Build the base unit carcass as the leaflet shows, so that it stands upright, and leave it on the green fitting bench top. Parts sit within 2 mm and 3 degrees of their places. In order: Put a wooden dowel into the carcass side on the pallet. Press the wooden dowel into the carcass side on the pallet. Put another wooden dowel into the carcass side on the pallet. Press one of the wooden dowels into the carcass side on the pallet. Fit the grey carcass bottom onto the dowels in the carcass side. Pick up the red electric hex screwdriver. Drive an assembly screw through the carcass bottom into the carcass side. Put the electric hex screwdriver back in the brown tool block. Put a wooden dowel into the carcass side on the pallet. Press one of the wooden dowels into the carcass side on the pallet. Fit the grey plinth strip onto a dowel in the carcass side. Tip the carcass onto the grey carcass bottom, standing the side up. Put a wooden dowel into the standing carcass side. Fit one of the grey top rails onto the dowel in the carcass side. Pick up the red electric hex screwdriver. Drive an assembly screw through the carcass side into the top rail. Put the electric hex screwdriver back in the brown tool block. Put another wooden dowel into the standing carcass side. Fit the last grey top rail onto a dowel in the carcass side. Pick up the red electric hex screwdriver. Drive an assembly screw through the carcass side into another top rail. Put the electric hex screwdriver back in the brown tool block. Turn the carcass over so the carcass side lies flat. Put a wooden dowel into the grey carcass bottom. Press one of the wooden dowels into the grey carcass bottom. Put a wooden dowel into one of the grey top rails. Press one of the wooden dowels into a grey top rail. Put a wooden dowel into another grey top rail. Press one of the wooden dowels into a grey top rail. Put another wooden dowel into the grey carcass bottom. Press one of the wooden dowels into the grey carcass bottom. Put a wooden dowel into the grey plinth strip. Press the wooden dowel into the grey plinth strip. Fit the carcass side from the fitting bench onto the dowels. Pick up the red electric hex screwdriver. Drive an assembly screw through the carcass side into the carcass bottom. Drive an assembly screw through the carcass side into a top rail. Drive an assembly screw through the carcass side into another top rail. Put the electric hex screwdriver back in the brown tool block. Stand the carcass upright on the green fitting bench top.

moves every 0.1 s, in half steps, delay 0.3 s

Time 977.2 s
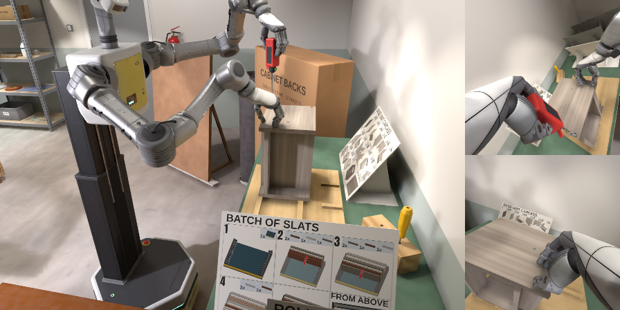C527 R529602532511593534597497476024t515531634i524570636m507571635r489571631e441591460 L537553587502600498433503574035t514476634i521424635m507424635r488433631e491556671

L502518468t500449476
L500530477t500449476r500497501
L501538487t500449476r500495501
L500538494t500449476
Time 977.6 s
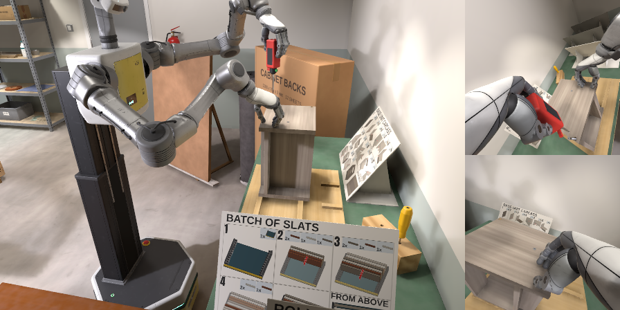C527 R529602531511593534597497476024t515531634i524570636m507571635r489571631e441591460 L537555582502600498433503574035t514476634i521425635m507424635r488434630e492557667

L501528496t499450476r500499500e500512506
L501520496t499450476r500503499
L501516498t499450476
L501510498t499449476r500501500
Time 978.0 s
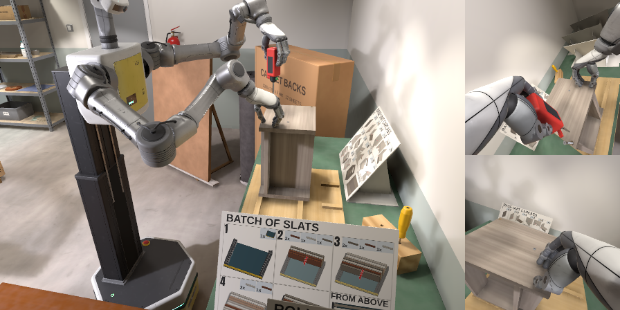C527 R529602532511593534597497476024t515531634i524570636m507571635r489571631e441591460 L538563579502600498433503574035t514476634i521424635m507424635r488432631e492561668

Lt499449476r501499500
Lt498449476
L501500498t498449476
Rr497512505 Lt498449476r500502500
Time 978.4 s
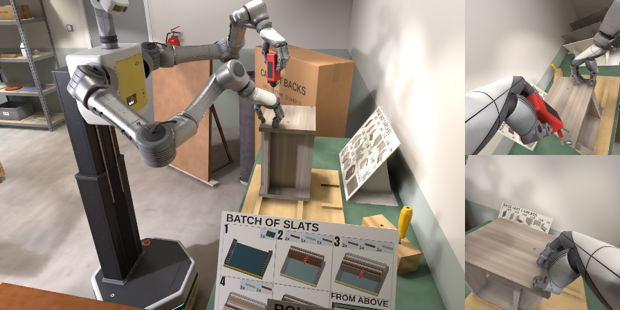C527 R529602532511593534597497476024t515531634i524570636m507571635r489572631e441591460 L538566579502600498433503574035t514476634i520425635m507424635r488433630e492563668

Lt498449476r500503499
Lt496470491i504514498m499507500r500497500
Lt502485501i505511501m500511502r500493500
Lr501491500
Lm499514499r500496500
Lt504482498i500509499m499510499r500502500
Rr497512504 Lt505481498i501508499
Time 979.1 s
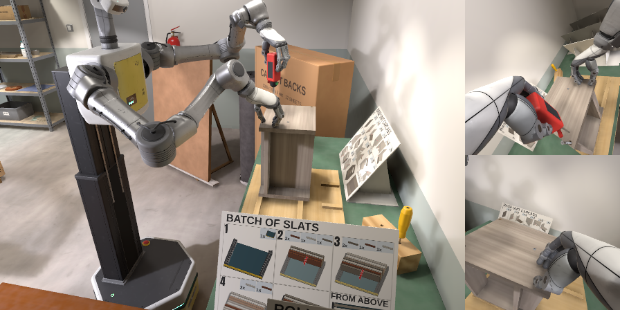C527 R529602532511593534597497476024t515531634i524570636m507571635r489571632e441591460 L538565579502600498433503574037t514477636i526424637m508423638r488429630e492562668

Lt505481499m500509500r500504500
Rr498512503
hold
hold
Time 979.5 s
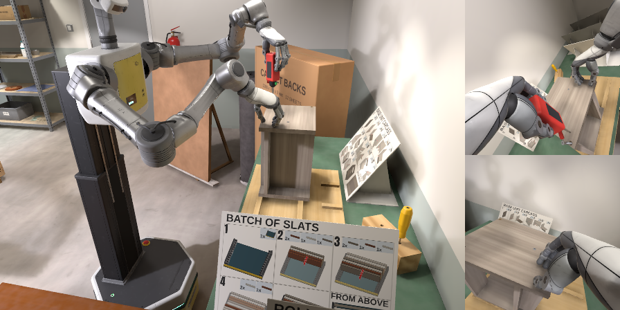C527 R529602532511593534597497476024t515531634i524570636m507571635r489572632e441591460 L538565579503600498433503574037t513479637i528427638m508425640r488429630e492562668

hold
hold
Rr498511504
hold
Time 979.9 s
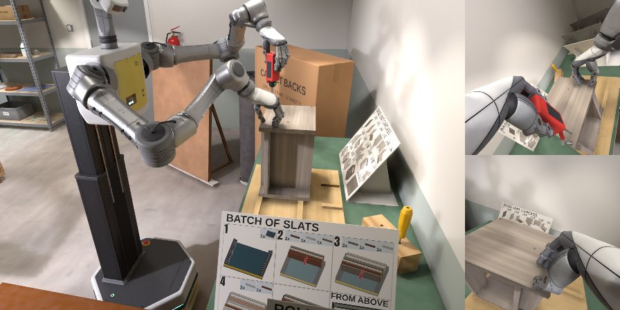C527 R529602532511593534597497476024t515531634i524570636m507571635r489572631e441591460 L538564579502600498432503574037t513479638i529427638m509425641r488431630e492562668

hold
hold
hold
Rr497510504
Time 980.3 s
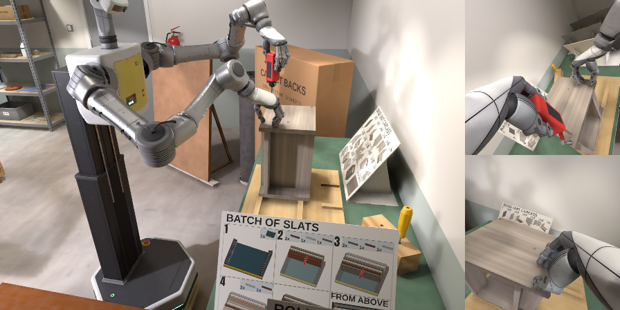C527 R528602532511593534597497476024t515531634i524570636m507571635r489572631e441591460 L538564579502600498432503574037t513479638i529427638m509425641r488431630e492562668

hold
hold
hold
hold
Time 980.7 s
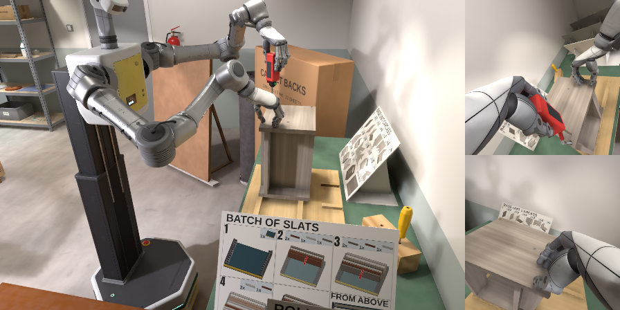C527 R529602532511593534597497476024t515531634i524570636m507571635r489572631e441591460 L538564579502600498432503574037t513479638i529427638m509425641r488431630e492562668

Rr498510504
hold
hold
hold
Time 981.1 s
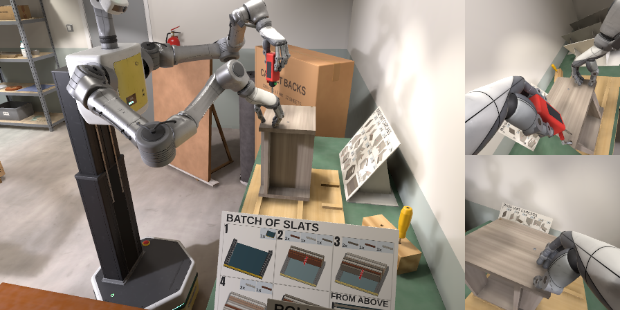C527 R529602532511593534597497476024t515531634i524570636m507571635r488572631e441591460 L538564579502600498432503574037t513479638i529427638m509425641r488431630e492562668

hold
hold
Rr498509505
hold
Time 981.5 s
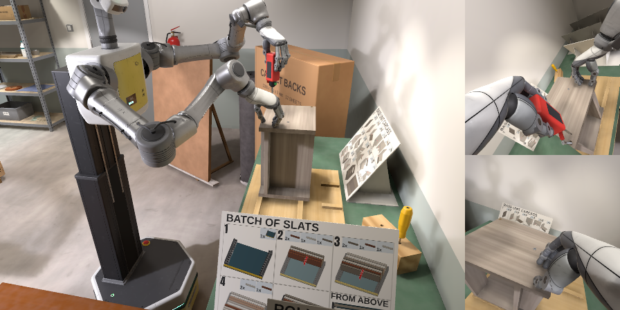C527 R529602532511593534597497476024t515531634i524570636m507571635r489572631e441591460 L538564579502600498432503574037t513479638i529427638m509425641r488431630e492562668

hold
hold
Rr498510504
hold
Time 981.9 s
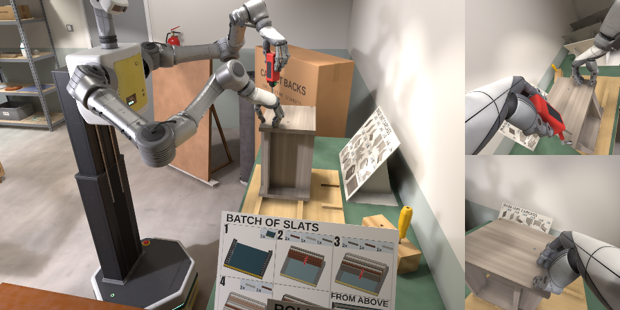C527 R529602531511593534597497476024t515531634i524570636m507571635r489571632e441591460 L538564579502600498432503574037t513479638i529427638m509425641r488431630e492562668

hold
Rr498510503 Lt500501500i496514497m498517494r500499501
Lt496505499i494524493m497523491r500503501
Lt499479496i493533487m497527488r500506501
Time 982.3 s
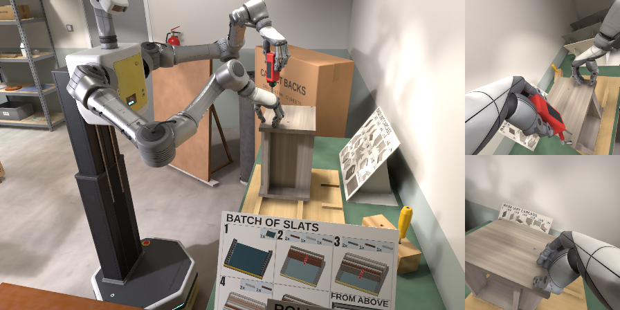C527 R529602531511593534597497476024t515531634i524570636m507571635r489571632e441591460 L538564579502600498432503574037t513479638i529427638m509425641r488431630e492562668

Lt502453489i494535483m498525488r500510500
Lt502452489m499521489r500511500
Lt502452488i494532484m499522489r500511500
Rr498510504 Lt502453489m500521490
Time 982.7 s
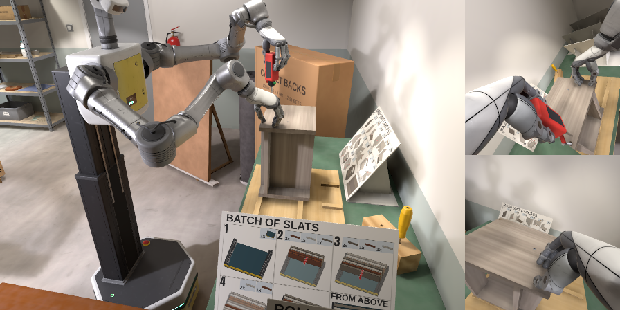C527 R529602531511593534597497476024t515531634i524570636m507571635r489571631e441591460 L538565579503600498433504574036t512488637i525436637m506434638r488434631e492562668

Lt501453489m501521490
Lt501452489
Lt501452489
Lt501453489i494530485m499520491r501502499
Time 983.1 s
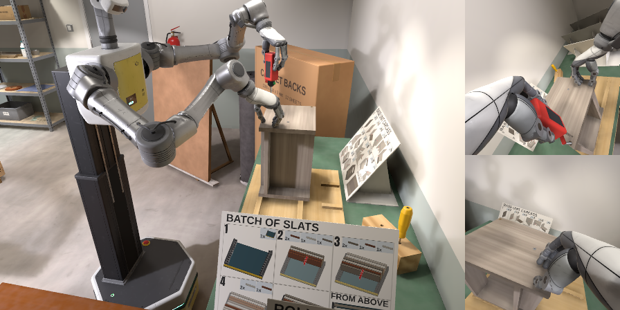C527 R529602531511593534597497476024t515531634i524570636m507571635r489571631e441591460 L538565579502600498432503574035t512487637i526437636m506435638r488445632e492562668

Lt501453489
Lt501453489i494530485
Lt501453489m499519491r500502499
Lt501453489
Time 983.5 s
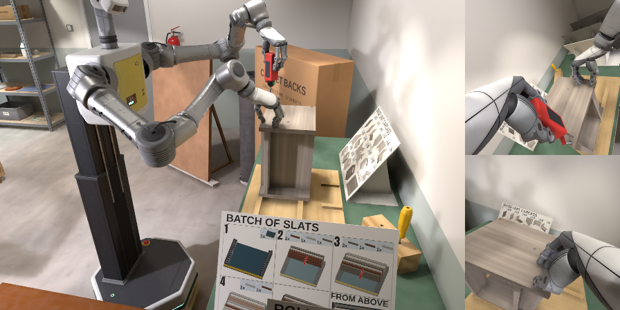C527 R529602532511593534597497476024t515531634i524570636m507571635r489572631e441591460 L538565579502600498432503574036t512487636i525437637m507435638r489447632e492562668

Lt501453489
Lt501453489
Lt501453489i494529486
Lt501453489
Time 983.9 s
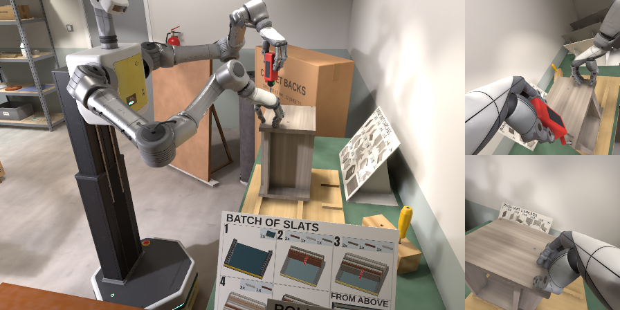C527 R529602532511593534597497476024t515531634i524570636m507571635r489572631e441591460 L538565579502600498432503574035t512487636i526437636m508435638r489447631e492562668

Lt501453489
Lt501453489
Lt501453489
Lt502453489
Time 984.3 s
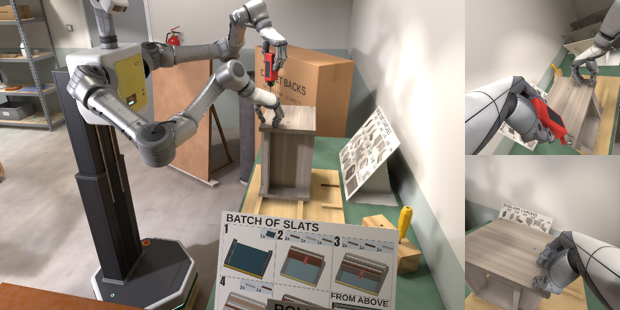C527 R529602531511593534597497476024t515531634i524570636m507571635r489572631e441591460 L538565579502600498432503574035t512487636i526437636m508435638r489448631e492562668

Rr497510504 Lt502453489r500502499
Lt502453489
Lt502453489
Lt502453489
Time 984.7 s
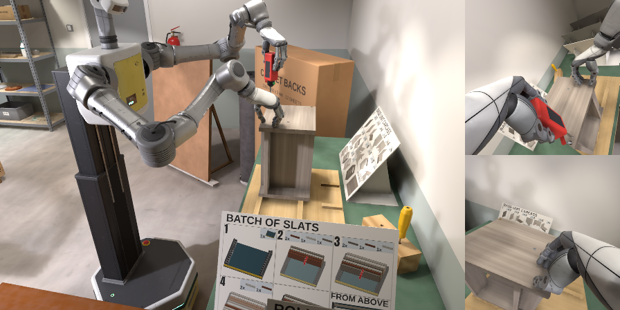C527 R529602532511593534597497476024t515531634i524570636m507571635r489572631e441591460 L538565579502600498432503574035t512487636i526437636m508435638r489448631e492562668

Lt502453489
Lt502453489
Lt502453489i494528486m497518492
Lt502453489
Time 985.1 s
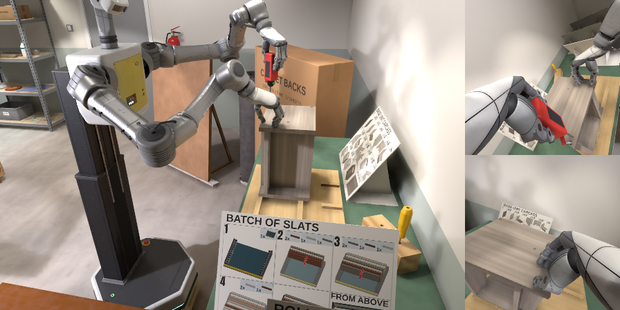C527 R529602532511593534597497476024t515531634i524570636m507571635r488572631e441591460 L538565579502600498432503574035t512487636i526437636m508435638r489448631e492562668

Rr498509504 Lt502453489
Lt502453489
Lt502453489
Lt502453489
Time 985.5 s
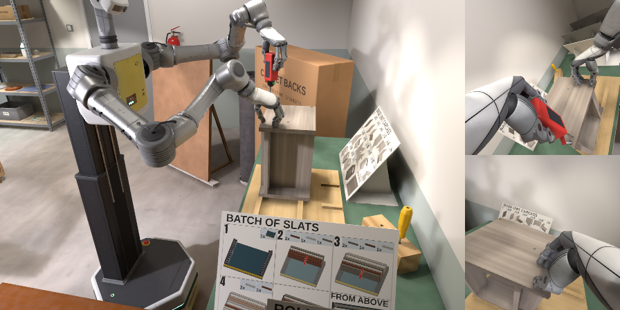C527 R529602532511593534597497476024t515531634i524570636m507571635r488572631e441591460 L538565579502600498432503574035t512487636i526437636m506435639r489448631e492562668

Lt502453489
Rr498510504 Lt502453489
Lt502453489
Lt502453489
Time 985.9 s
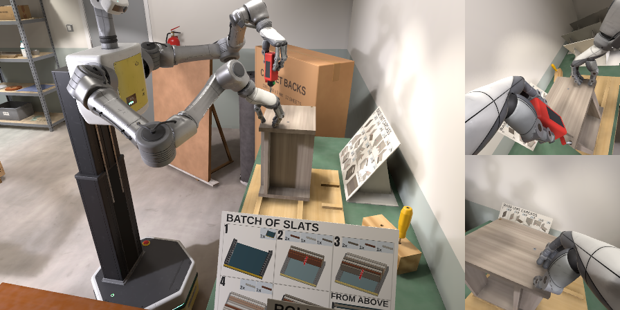C527 R529602532511593534597497476024t515531634i524570636m507571635r488571631e441591460 L538565579502600498432503574035t512487636i526437636m506435639r489449631e492562668

Lt502453489
Lt502453489
Lt502453489
Lt501453489m500517492
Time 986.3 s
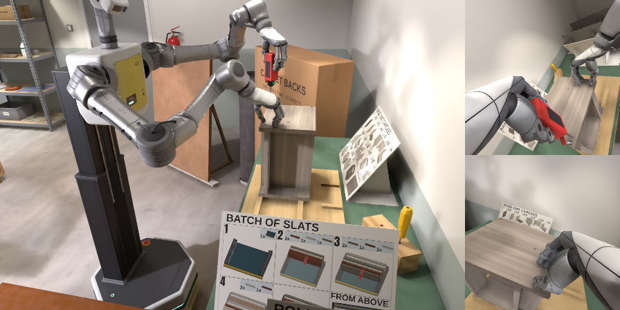C527 R529602532511593534597497476024t515531634i524570636m507571635r489571631e441591460 L538565579502600498432503574035t512487636i526437636m506435639r489449631e492562668

L501504498t501453489r500502499
L500490496t501453489i494528487
L497468490t501453489m499517493
L498446493t501453489r500501499
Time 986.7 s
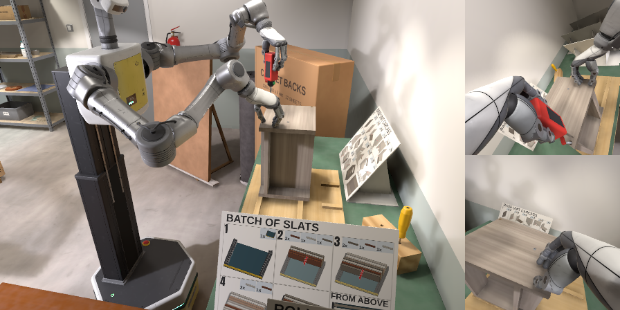C527 R529602532511593534597497476024t515531634i524570636m507571635r489571631e441591460 L538565579502600498432503574035t512487636i526437636m507435639r489449631e492562668

L500436500498500499500t502453489
L507450516t502453489
L519474533t502453489
L525494540t502453489
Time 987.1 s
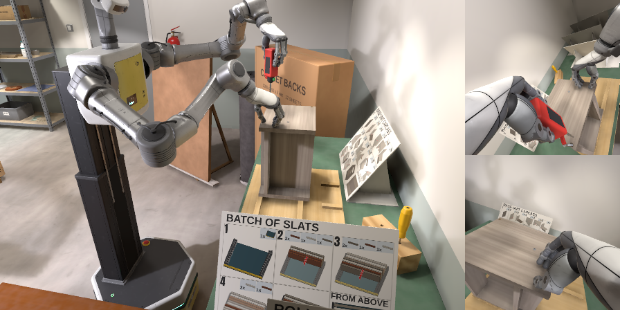C527 R529602531511593534597497476024t515531634i524570636m507571635r489571631e441591460 L537557579502600498433503574035t512487636i527437637m508434639r489449630e493556666

Rr498510504 L526504538t502453489
L517516524t502453489
L508524507t502453489i494528487
L503526499t502453489
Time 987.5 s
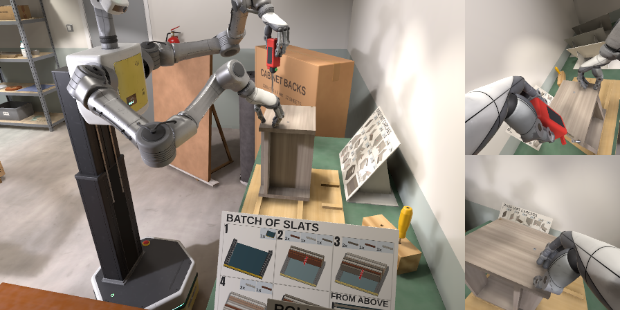C527 R529602532511593534597497476024t515531634i524570636m507571635r489571631e441591460 L541553586502600497433504574035t512487636i527436637m509434639r489449630e491555670

L499526497t502453489
Rr498511505 L499518497t502453489i495529486
Lt502453489i495529486
Lt502453489
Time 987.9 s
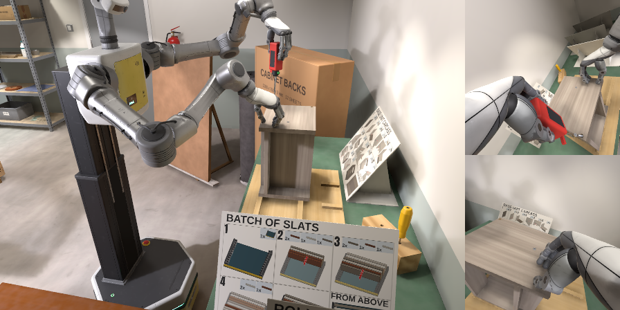C527 R529602531511593534597497476024t515531634i524570636m507571635r489571631e441591460 L543558588502600497433504574036t512487636i525436637m508434639r489449630e491559672

Lt502453489
Lt502453489i494528487
Lt502453489
Rr498512504 L500496496t502453489i494527487
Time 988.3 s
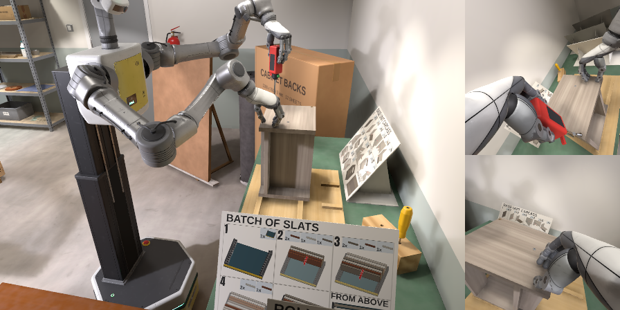C527 R529602531511593534597497476024t515531634i524570636m507571635r489571632e441591460 L543560588502600497433504574035t512487636i526436637m508434639r489449630e491560672

L500496494t498454489i492529485m497521490r500497502
L498496493t498454489
L498498495t499454490i493528487m497518492r500501500
Rr498512503 L497498497t499453489i492528486m498520491r500499500
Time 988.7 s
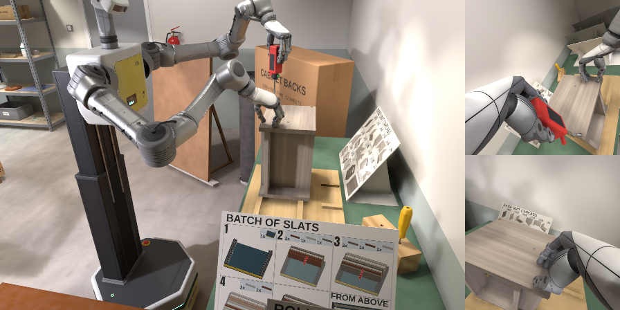C527 R529602531511593534597497476024t515531634i524570636m507571635r489571632e441591460 L543559588502600497433504574035t512487636i527436637m509434639r489449630e491560672

L497498497t499453489
L496498494t499454490i493527487m499518492r500502499
L496498494t499454490i493529486m497520491r500500501
L496498494t499454489
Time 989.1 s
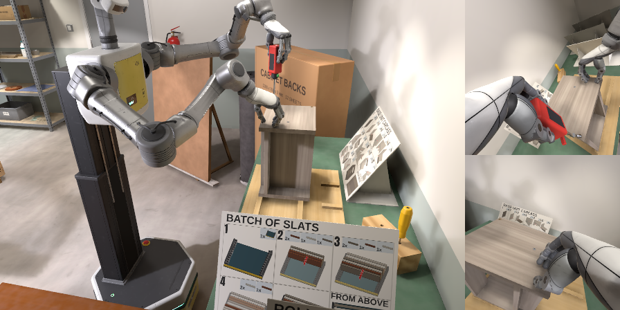C527 R529602531511593534597497476024t515531634i524570636m507571635r489571631e441591460 L542559587502600497433504574035t512487636i527437637m508435639r489448631e491559671

L496498494t500454489i493527487m498518492r500502499
L498500495t499454489i494528486m500517492
Rr498512505 Lt499454489
L499498497t499454489
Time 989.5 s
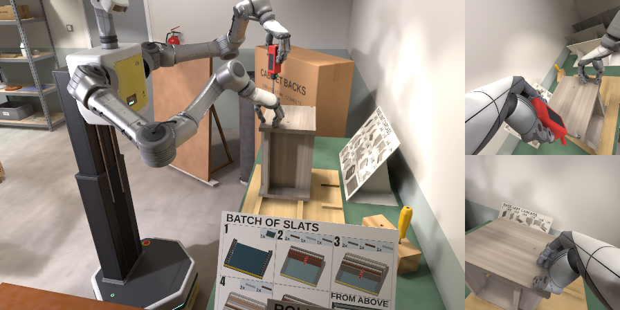C527 R529602532511593534597497476024t515531634i524570636m507571635r489572631e441591460 L541559586502600497433504574036t512488636i526437637m506435639r489448631e491559671

L499498497t499454489
Lt499454489
Lt499454490
L501492498t499454490
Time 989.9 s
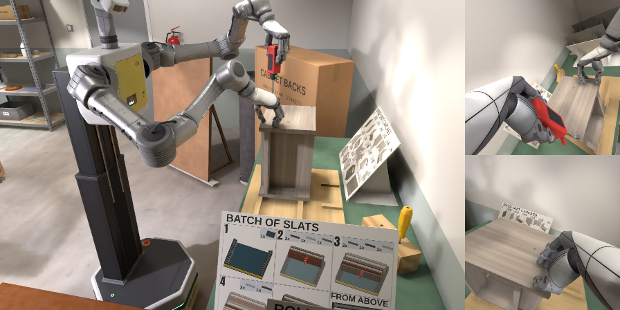C527 R529602532511593534597497476024t515531634i524570636m507571635r489572631e441591460 L541559586502600497433504574035t512488636i526437636m508435639r488449630e491560671

L501482498t500454490
L497480497t500454490
Rr497512505 L492486493t500454490
L490494492t500454490m498517493
L492500493t500454490i494527487
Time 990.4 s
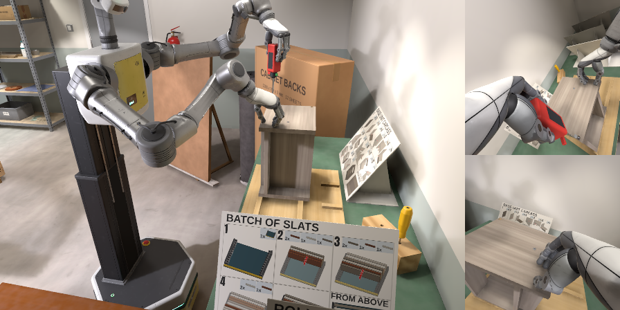C527 R529602531511593534597497476024t515531634i524570636m507571635r489571631e441591460 L541557586502600497433504574036t512488636i526437636m508435639r488449630e491558670

L496502494t500454490r500502499
Lt500454490
Lt500454489
Rr498512504 Lt500454489
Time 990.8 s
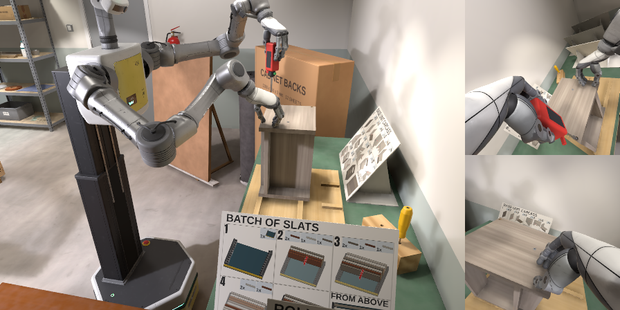C527 R529602532511593534597497476024t515531634i524570636m507571635r488571632e441591460 L539557584502600497433504574036t512488636i527437636m507435639r488449630e491558670

Lt500454489
L503498499t500454490
L504498500t500454490
L504500500t500454490
L503502499t500454490
L503504499t500454490m499516493
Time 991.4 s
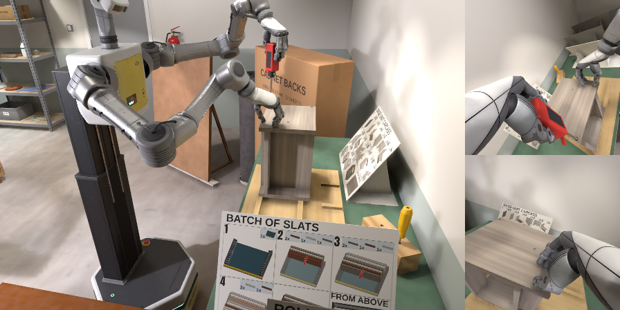C527 R529602531511593534597497476024t515531634i524570636m507571635r489571631e441591460 L539557585502600497433504574035t512488636i527437636m507435639r488450630e491558670

L501504498t500454490
Lt500454490
Lt500454490
Lt500454490
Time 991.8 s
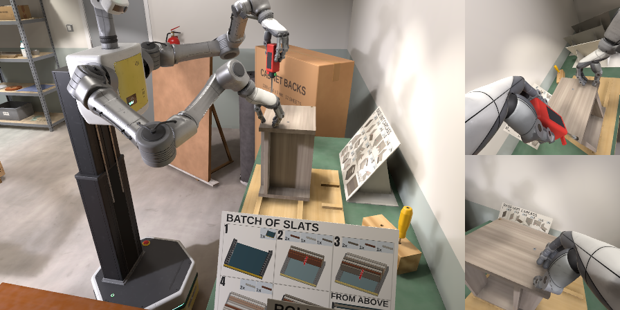C527 R529602532511593534597497476024t515531634i524570636m507571635r489571631e441591460 L540558585502600497433504574035t512488636i527437636m508435639r488450630e491559670

Lt501454490
Lt501454490i493526488
Lt501454490
L501500498t498454489i492528486m498519491r500496502
L501502498t498454489i492528486
L501504498t498454489
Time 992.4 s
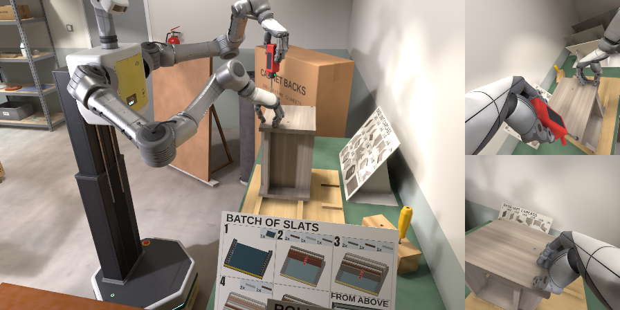C527 R529602532511593534597497476024t515531634i524570636m507571635r489571631e441591460 L540558585502600497433504574035t512487636i528437637m508435639r488451630e491559670

Rr498512503 L500502496501500498500t499454489
L498502495t498454489i493529485
L498502495501500498500t498454489
Rr498512504 L498502495t498454489
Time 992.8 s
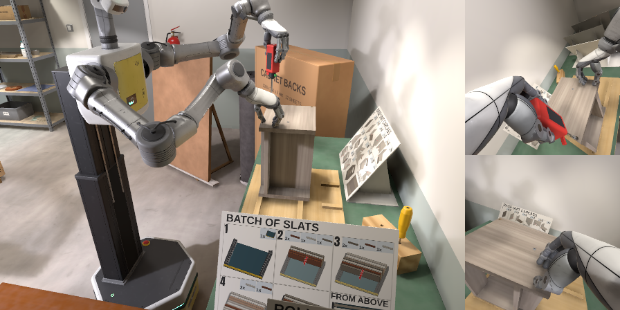C527 R529602532511593534597497476024t515531634i524570636m507571635r489572631e441591460 L540558585503600497433504574035t512488636i527437636m508435639r488447632e491559670

L498502495t498453490
Lt499453490
Lt499453490
Rr498511505 Lt499453490
